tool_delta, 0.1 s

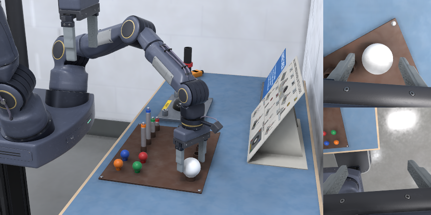R -175 254 987, 0 100 0, -24 0 -97, 110. L 93 659 1197, 0 100 0, -74 0 -68, 80. Base. Camera 1482, 0 37 93, 100 -1 0

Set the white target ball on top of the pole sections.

R500500500 L500500518500500500500 B500500500
